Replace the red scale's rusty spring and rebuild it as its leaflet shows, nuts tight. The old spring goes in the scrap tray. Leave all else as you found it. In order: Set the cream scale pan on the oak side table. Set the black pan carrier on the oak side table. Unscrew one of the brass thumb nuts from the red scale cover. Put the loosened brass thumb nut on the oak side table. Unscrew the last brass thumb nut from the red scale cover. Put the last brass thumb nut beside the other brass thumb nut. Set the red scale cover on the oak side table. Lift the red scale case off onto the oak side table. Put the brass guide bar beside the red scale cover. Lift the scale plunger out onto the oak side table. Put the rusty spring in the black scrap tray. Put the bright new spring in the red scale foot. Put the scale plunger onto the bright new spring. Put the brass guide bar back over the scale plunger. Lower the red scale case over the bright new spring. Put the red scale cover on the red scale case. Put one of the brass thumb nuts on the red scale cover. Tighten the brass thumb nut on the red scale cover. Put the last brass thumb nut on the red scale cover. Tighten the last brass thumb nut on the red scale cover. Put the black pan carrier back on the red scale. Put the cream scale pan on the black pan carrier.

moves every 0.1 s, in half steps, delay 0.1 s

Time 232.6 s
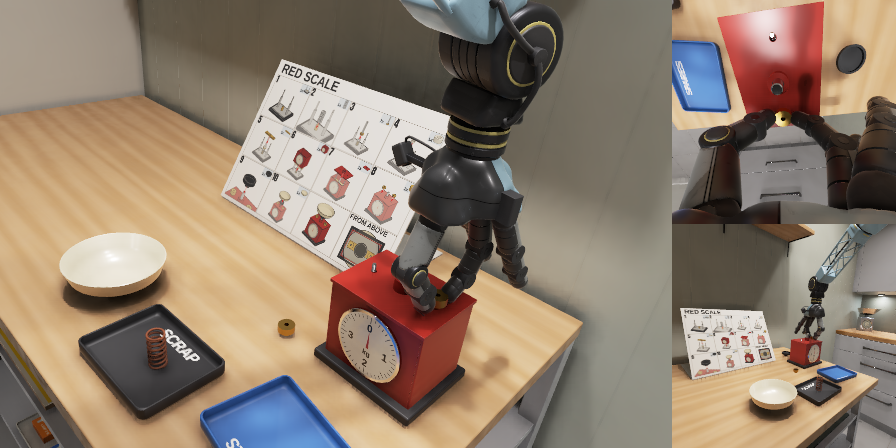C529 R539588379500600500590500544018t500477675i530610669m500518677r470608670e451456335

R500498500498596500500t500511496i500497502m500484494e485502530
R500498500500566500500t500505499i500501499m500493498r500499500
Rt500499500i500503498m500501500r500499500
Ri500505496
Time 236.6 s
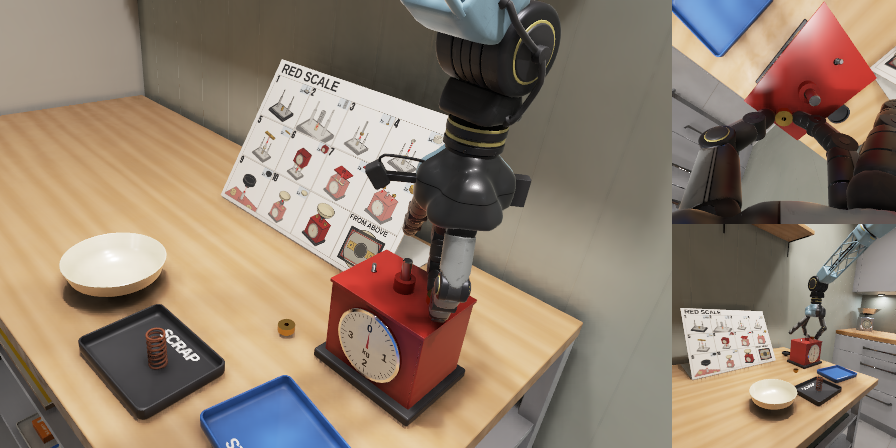C529 R539588379500600500504500600022t500476676i530624658m500521678r470624658e457457324

Rt500511496i500493506m500481493r500493506
Rt500513495i500491508m500481492r500491508
R500500500500520500500t500514495i500491507m500481492r500491507
R500500500500556500500i500491507r500491507
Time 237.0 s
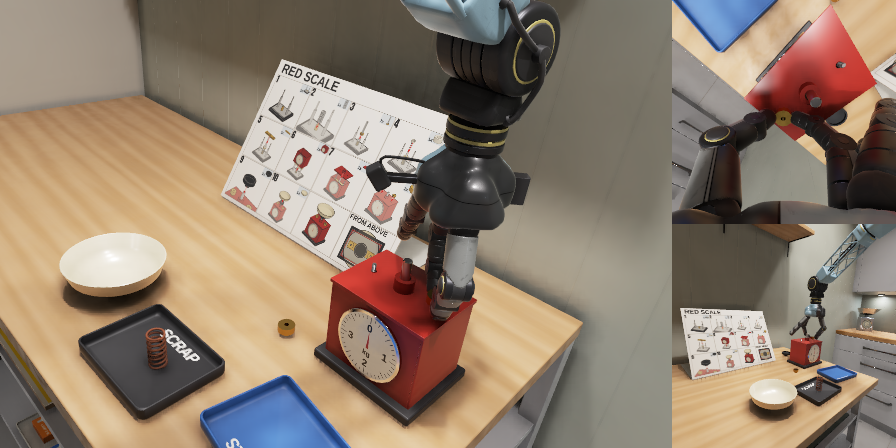C529 R539588379500600500503500600018t500477675i530618663m500519677r470618663e457457323

R500500500500586500500i500493505r500493505
R500500500500598500500
R500498500500600500500
R500498500500600500500i500499501r500499501
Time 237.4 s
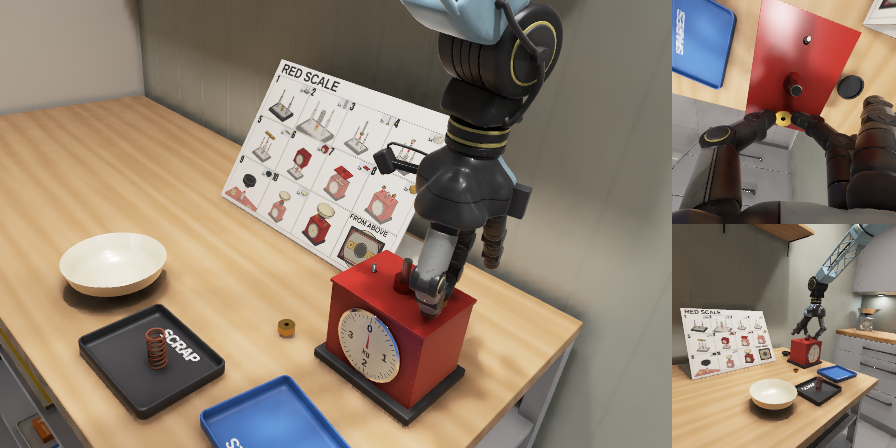C529 R539588379500600500559500581018t500478675i530609670m500519677r470609670e455457329

R500500500500600500500i500498501r500498501
R500500500498600500500
R500498500498598500500t500512496i500500499m500482493r500500499
R500498500498574500500t500506498i500504498m500491497r500504498
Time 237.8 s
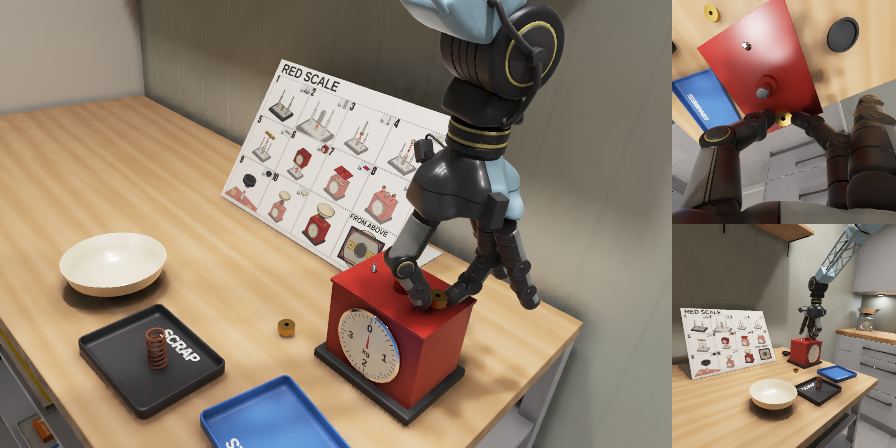C529 R539588379500600500598500522018t500478675i530603673m500518677r470603673e451456336

R500498500500536500500t500499500m500499500
R500500500m500501500
R500500500500496500500
R500500500500472500500t500499500m500501500
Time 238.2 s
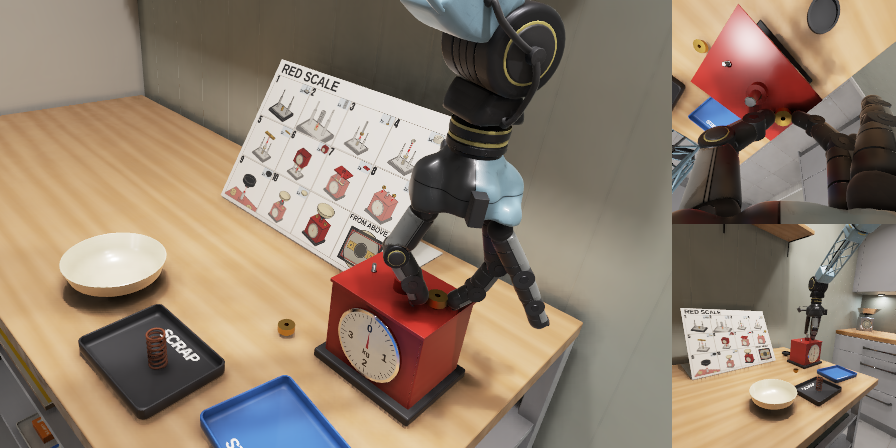C529 R539588379500600500600500497021t500476675i530607671m500520677r470607671e449457340

R500500500500436500500m500501500
R500500500500410500500t500498500m500502500
R500500500502402500500
R498500500502400500500m500501499
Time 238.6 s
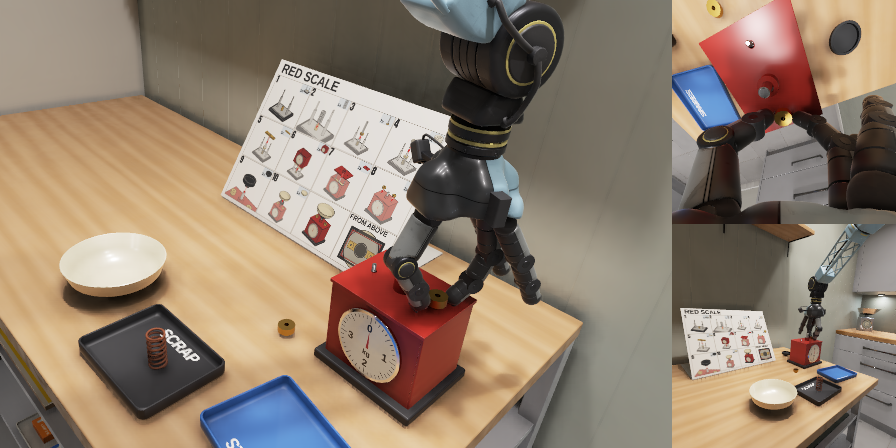C529 R539588379500600500590500543024t500474675i530608670m500522678r470608670e451456337

R500498498500402500500t500499499
R498498500500402500500t500500501i500516487m500500501r500516487e520502460
R498500502500402500500t500503500i500517487m500498501r500517487
R500500500502404500500t500503501
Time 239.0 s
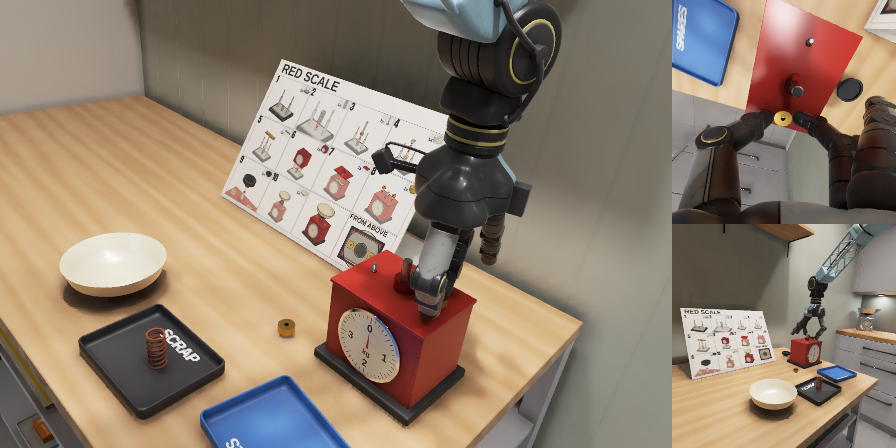C529 R539588379500600500540500591026t500473675i530614665m500523677r470614665e455456329

R500500500502434500500t500504500m500497500
R500500500500476500500t500501500m500497499
R500500500500528500500t500506498i500497502m500490496r500497503
R500500500500570500500t500511496i500493506m500482493r500493506
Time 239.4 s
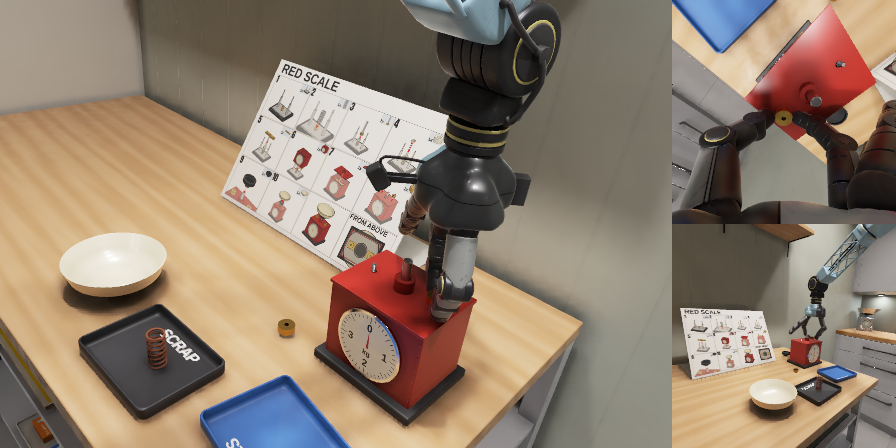C529 R539588379500600500505500600021t500476676i530624657m500520678r470624657e457457324

R500500500500594500500t500513495i500493506m500480492
R500498500498600500500t500513495i500492506m500480492r500492506
R500498500498600500500i500492506r500492506
R500498500500600500500i500492506r500492506
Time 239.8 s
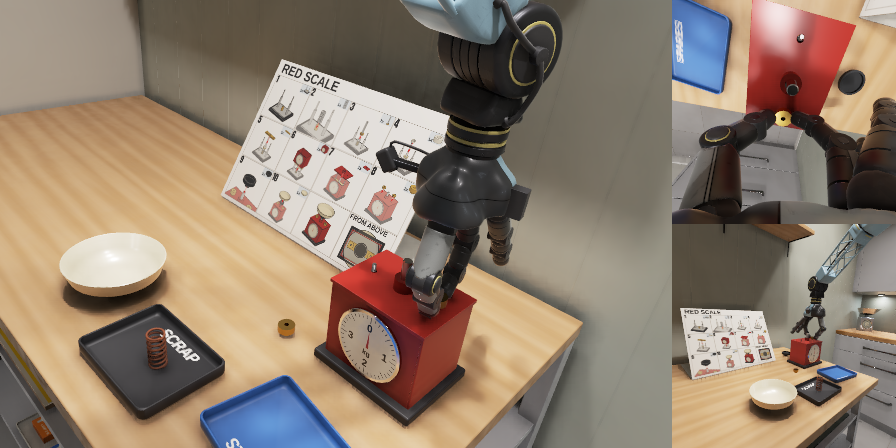C529 R539588379500600500565500576018t500477675i530615665m500518677r470616664e454456330

R500498498500600500500i500492505r500492505
R500498498500598500500i500492505r500492505
R500498500498592500500t500510497i500496503m500485495r500496502
R500498500498558500500t500503499i500502499m500495499r500502499
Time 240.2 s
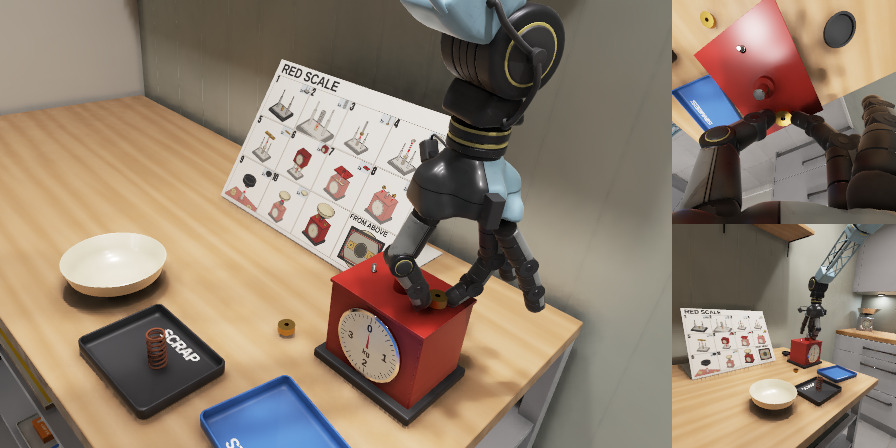C529 R539588379500600500599500515018t500477675i530606671m500518677r470606671e450456338

R500498500500522500500t500499500i500505497m500501500r500505497
hold
R500500500500490500500t500499500
R500500500500458500500m500501500e510498479
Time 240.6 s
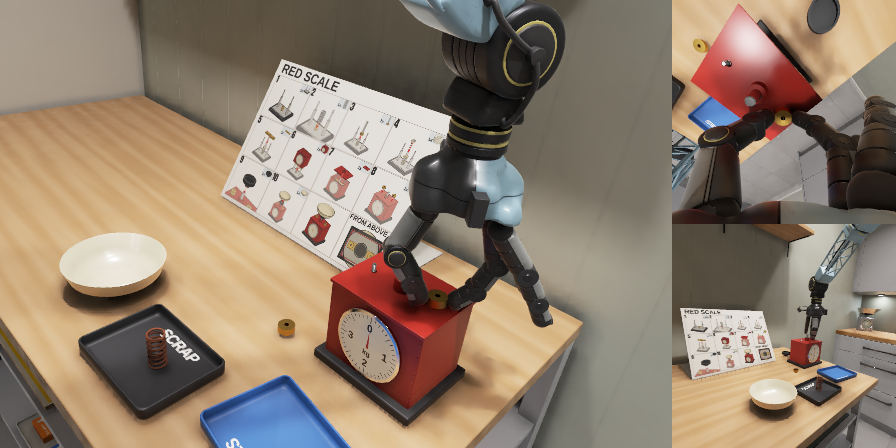C529 R539588379500600500600500498022t500475676i530610669m500520678r470610668e449456340

R500500500500424500500t500498500m500502500
R500500500500404500500
R498500502500400500500t500498499
R498500500502402500500
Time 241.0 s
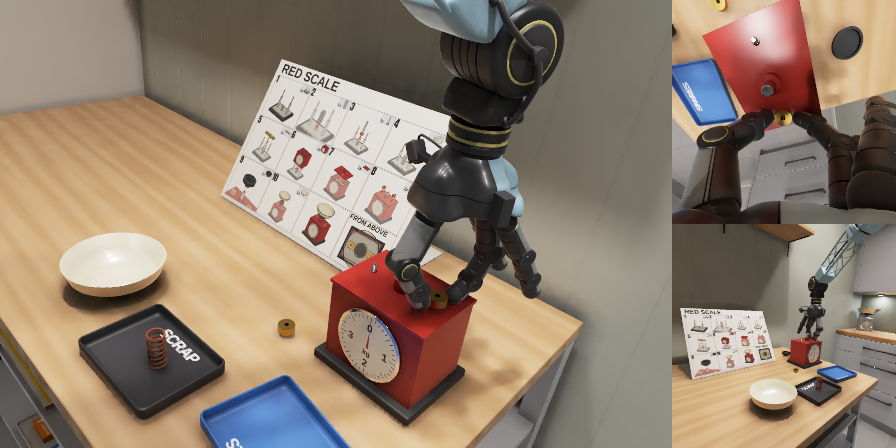C529 R539588379500600500587500550025t500474676i530611668m500522677r470611668e452456335

R500498498502402500500
R500498500500402500500t500502501i500514489m500498501r500514489
R498500502500402500500m500497501
R498500500500414500500t500503501
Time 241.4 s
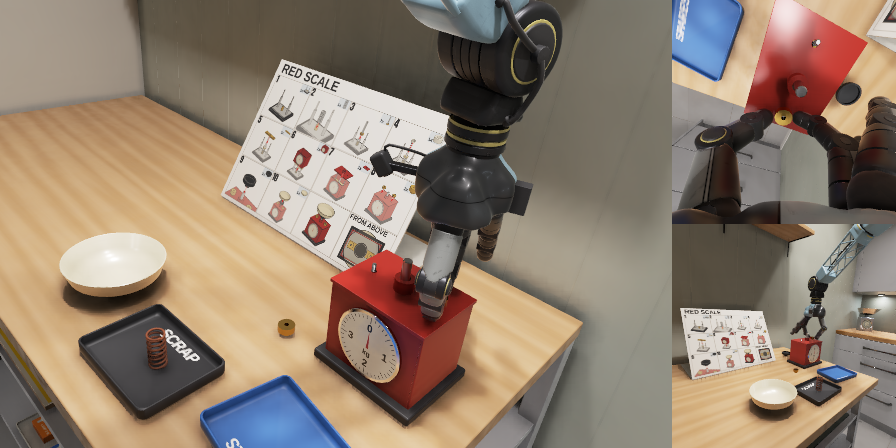C529 R539588379500600500534500594025t500473675i530617664m500522678r470617664e455456328

R500500498500450500500t500501500m500498499
R500500500500496502500t500505498i500499500m500490496r500499500
R500500502500546502500t500510496i500495504m500482492r500495504
R500500500500580500500t500510496i500493506m500482493r500493506
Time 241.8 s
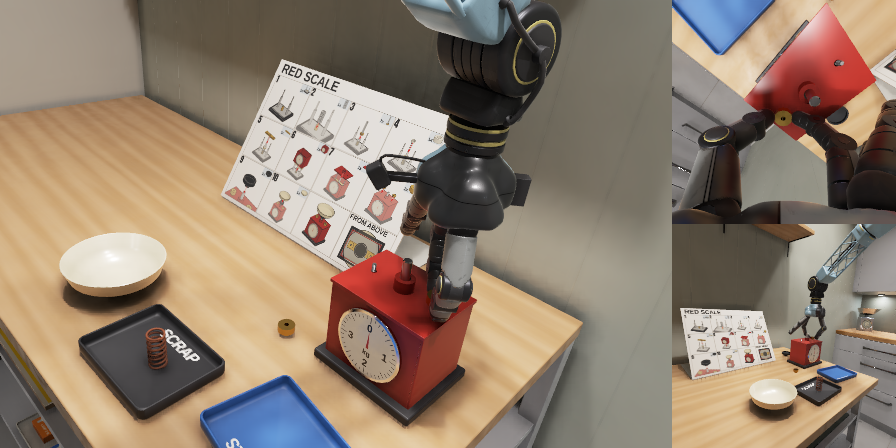C529 R539588379500600500509500600020t500476675i530623659m500519678r470623659e457457324

R500498498500598498500t500511496i500492506m500481492r500492506e483496530
R500498498500600498500t500511496i500492506m500481492r500492506
R500498498500600500500t500512496i500492506m500480492r500492506
R500498498498600500500i500492505r500492505
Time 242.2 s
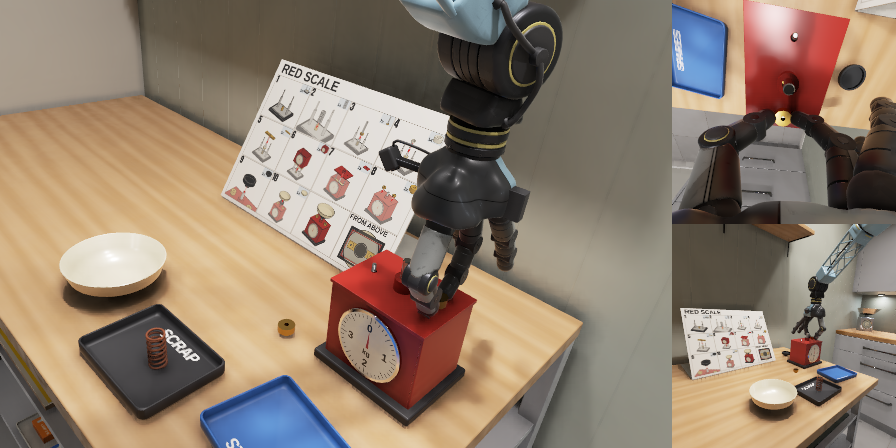C529 R539588379500600500570499571018t500477675i530614666m500518677r470614666e454456330

R500498498498600500500i500492505r500492505
R500498498500598500500i500492505r500492505
R500498500500580500500t500507498i500498501m500489496r500498501
R500498500500544500500t500501500i500504498m500499500r500504498
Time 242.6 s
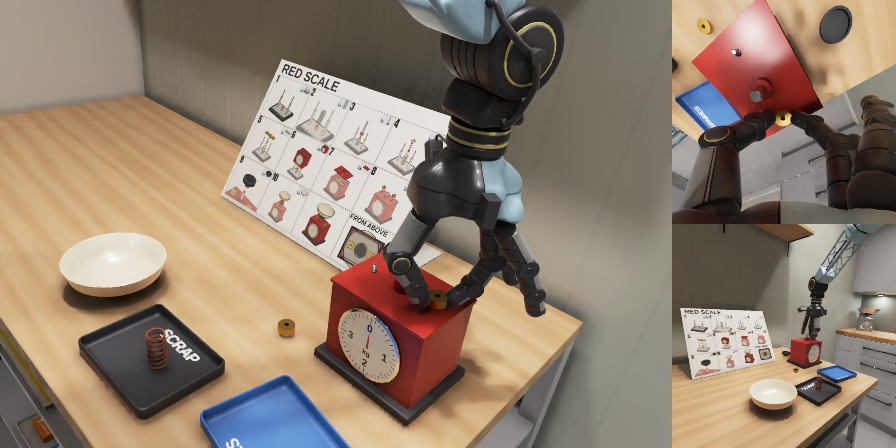C529 R539588379500600500600500503018t500477675i530604672m500518677r470604672e450457339

Rt500499500m500501500
R500498500500498500500
R500500500500478500500t500499499m500501499
R498500500500442500500
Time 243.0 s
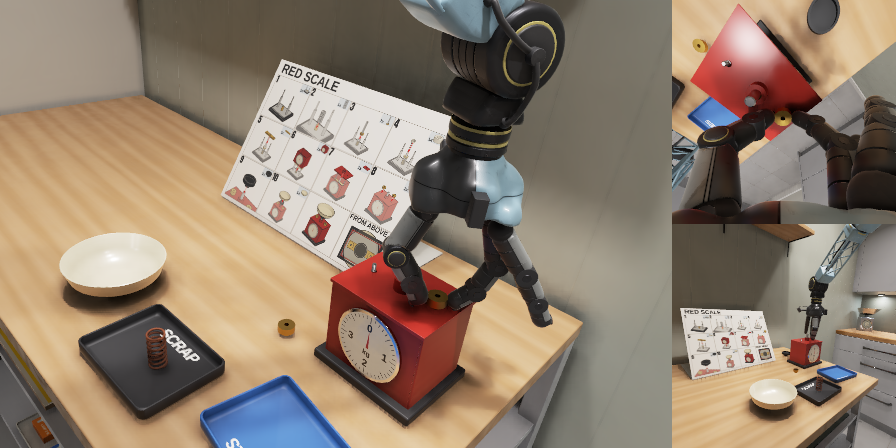C529 R539588379500600500600500499022t500475675i530610669m500520678r470610669e449457340

R498500500500414500500t500498500m500502500
R500498500500402500500t500499500
R500500502500400500500
R500500500500402500500
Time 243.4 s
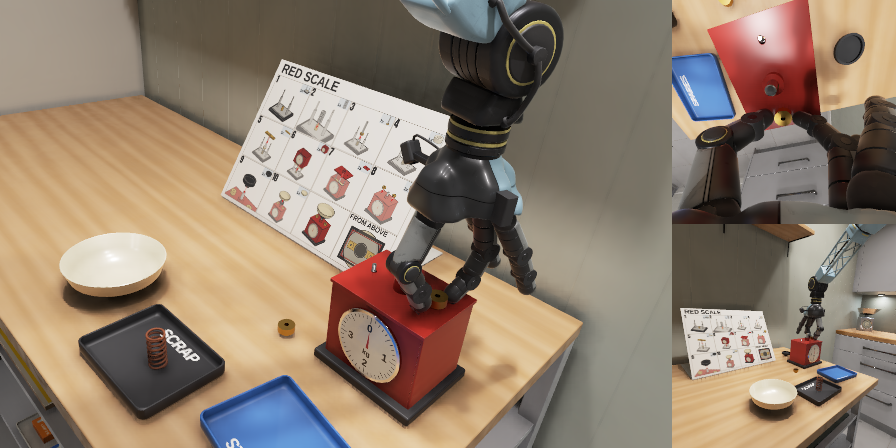C529 R539588379500600500583500556025t500474675i530610669m500522677r470610669e452456335

R498500500502402500500t500499501i500515488m500501501r500515488
R498500500502402500500t500502501m500498501e522502456
R498498500500402500500t500503501
R500500500500426500500t500504500m500497500
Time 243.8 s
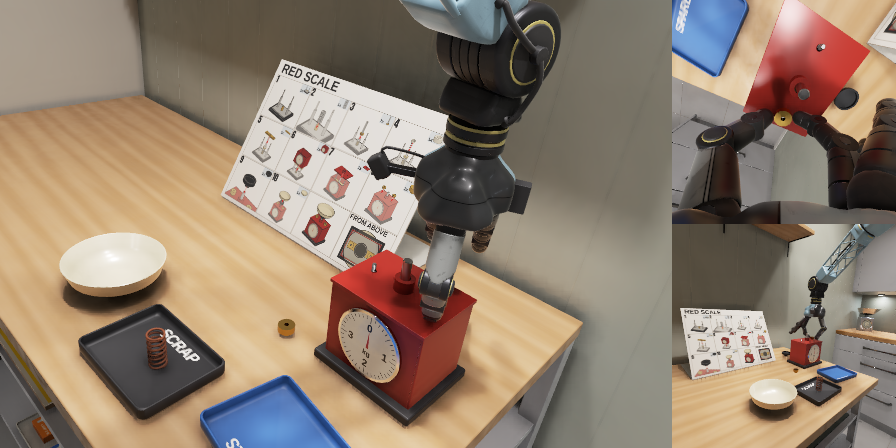C529 R539588379500600500518500598024t500475676i530623659m500521678r470623659e456457325

R500500500500464502500t500501500
Rt500505498i500497502m500490496r500497503
Rt500510496i500493506m500482493r500493506
Rt500513495i500493506m500479491
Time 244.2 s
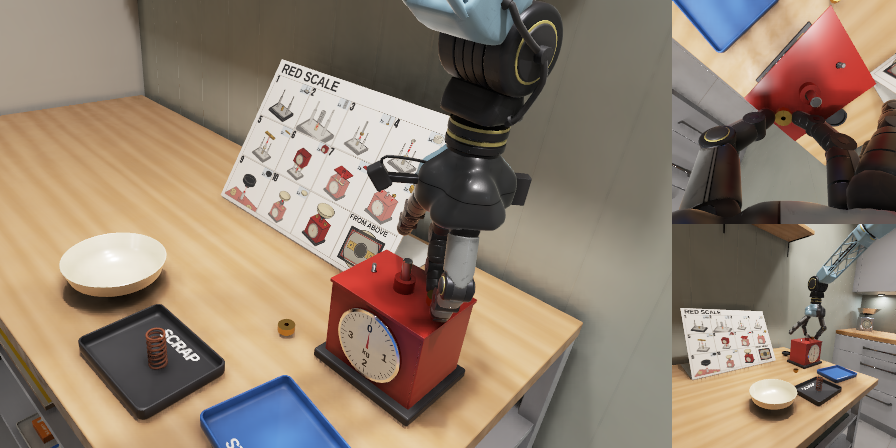C529 R539588379500600500502500600020t500476676i530622659m500519678r470623658e458457323

R500500500500526500500i500492506r500492506
R500498500500564498500t500513496i500492506m500479492r500492506
R500498500500592498500i500492506r500492506
R500498498500600500500i500492505r500492505
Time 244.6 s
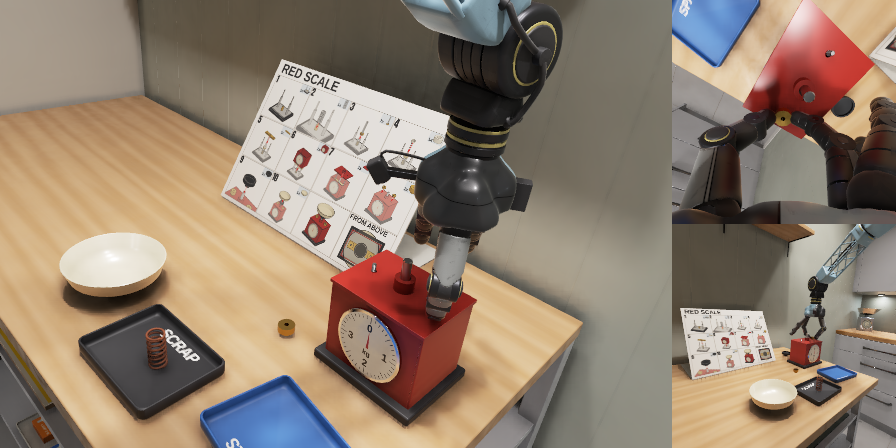C529 R539588379500600500531500595018t500477675i530613666m500518677r470614666e456457326

R500498498498600500500i500492505m500481492r500492505
R500498500498600500500t500511496i500492505m500482492r500493504
R500498500498600500500t500510496i500492505m500483493r500492504
R500500498500598500500t500509497i500493504m500485494
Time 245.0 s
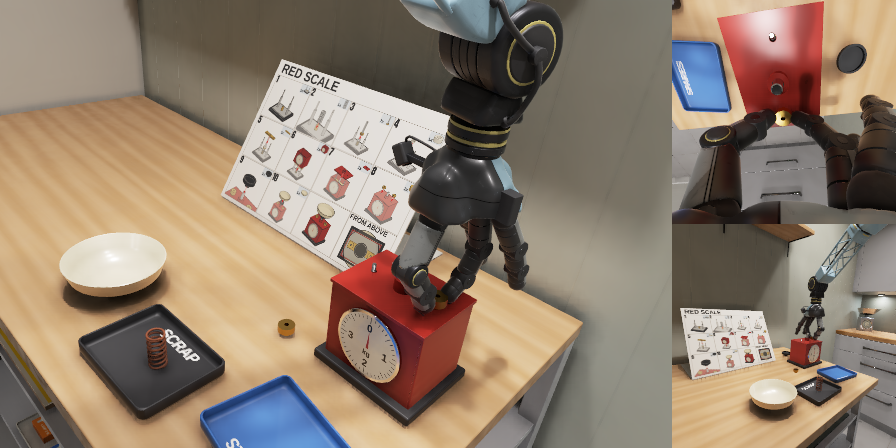C529 R539588379500600500586500551018t500477675i530604672m500518678r470605672e452456333

R500500498500596500500t500507497i500497502m500487495
R500498500500566500500t500503499i500501499m500495498r500501500
R500498500498528500500t500501500i500504498m500499500r500504498
Rt500499500m500501500
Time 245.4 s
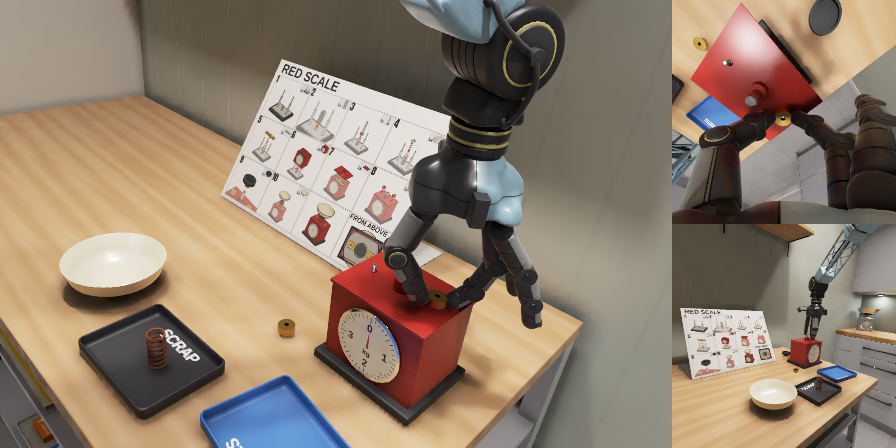C529 R539588379500600501600500498019t500476675i530600674m500519678r470601674e449457340

R500500500500494500500
R500500500500466500500t500499500m500501500
R500500500500430500500t500498500m500502500
R498500500502406500500t500497500m500503500e520496458
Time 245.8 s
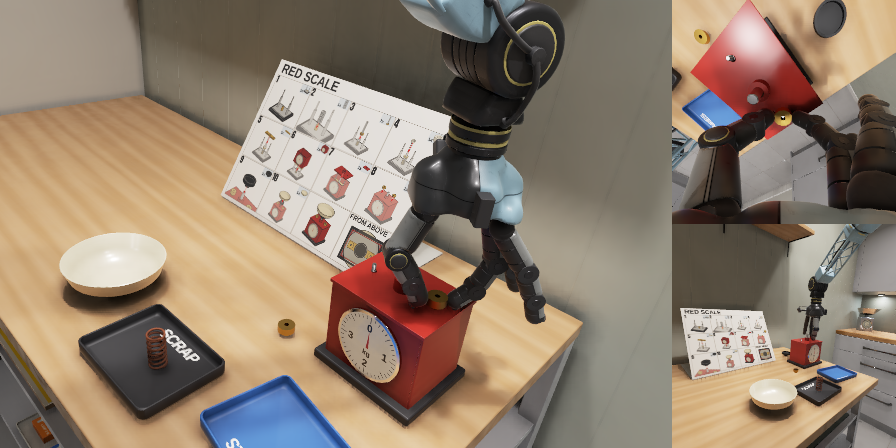C529 R539588379500600500599500513022t500475676i530604673m500520678r470604672e449457340

R498500500502400500500
R500498500502402500500t500499500i500503498m500502500r500503499
R498500502500402500500i500509494m500502500r500509494
R498500500500402500500t500503500i500521484m500497500r500520485
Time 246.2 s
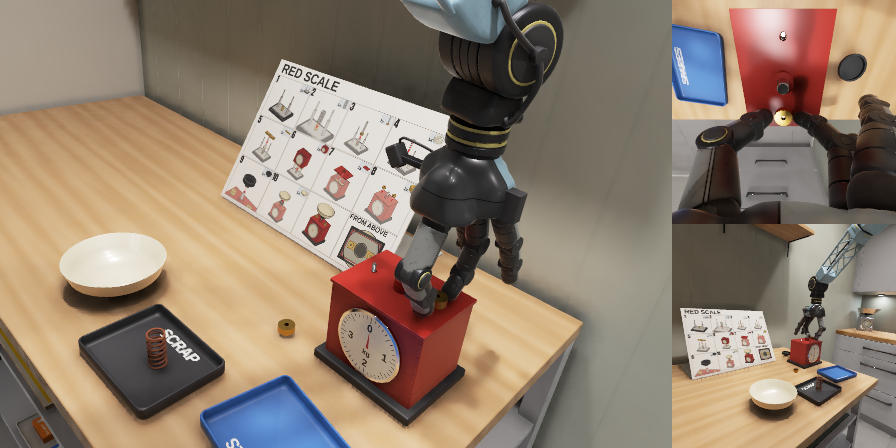C529 R539588379500600500567500574027t500473676i530605672m500523678r470606671e453456332

R500500500500402500500t500505500m500496500
R500498500500408500500
R500500500500442500500t500501500i500505496m500498499
R500500500500484500500t500505498i500498502m500490496r500498502
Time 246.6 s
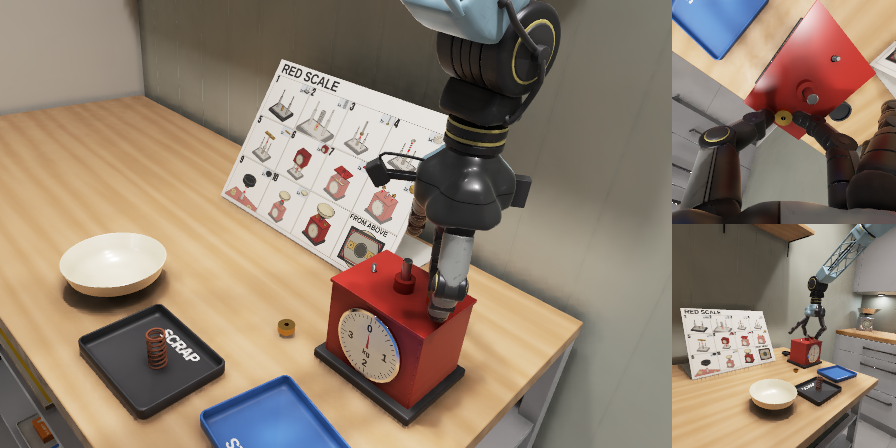C529 R539588379500600500507500600022t500476676i530624658m500521678r470624657e457457325

R500500500500536500500t500510496i500493506m500482493r500494505
R500500500500576500500t500513495m500479492r500493506
R500498500500596500500i500492506m500480492r500492506
R500498500500600500500t500513495i500492506m500480492r500492506
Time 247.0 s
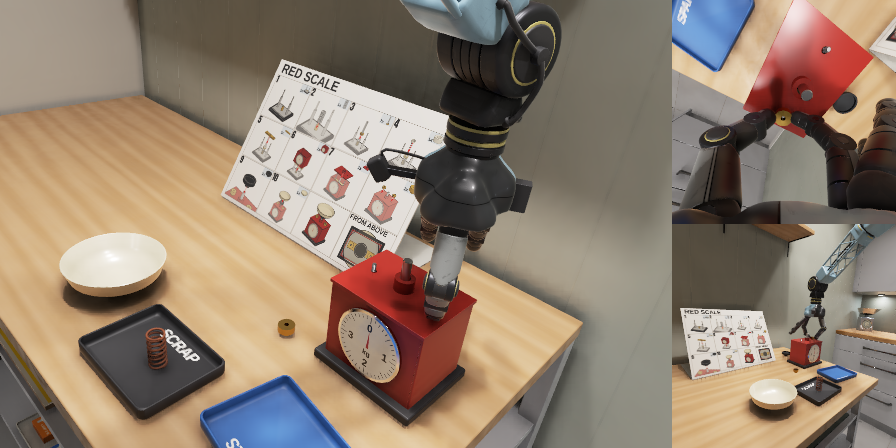C529 R539588379500600500537500593018t500477675i530619662m500518677r470619662e456457327

R500498500500600500500i500492506r500492506e483498530
R500498498500600500500i500492505r500492505
R500498498498600500500i500492505r500492505
R500498500498600500500i500492505r500492505
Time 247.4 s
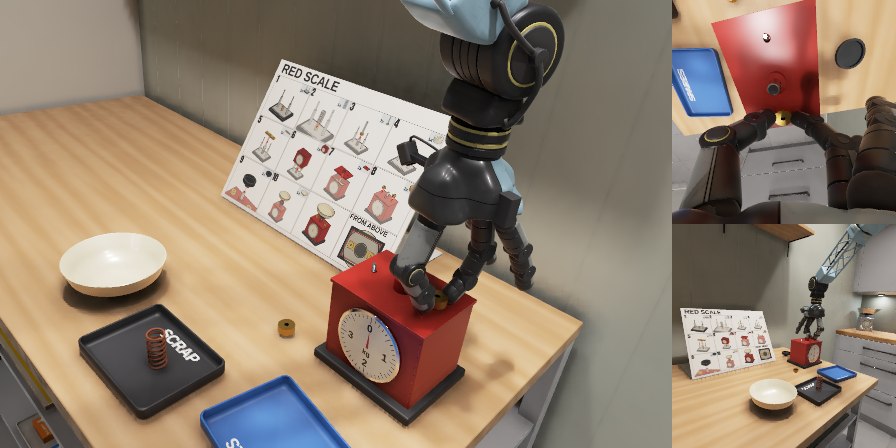C529 R539588379500600501589500545018t500477675i530609669m500518677r470609669e452456333

R500498500498588500500t500509497i500496502m500487495r500496502
R500498500500550500500t500502499i500502499m500497499r500502499
Rt500499500i500505497m500501500r500505497
hold
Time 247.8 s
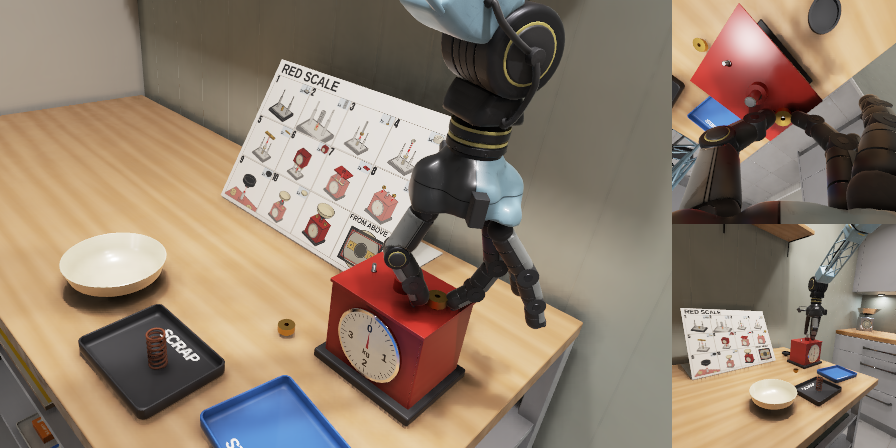C529 R539588379500600500600500497019t500476675i530605671m500519677r470605671e449457340

R500498500500486500500t500499500m500501500
R498500500500452500500
R498500500500418500500t500498500m500502500
R500500500500402500500
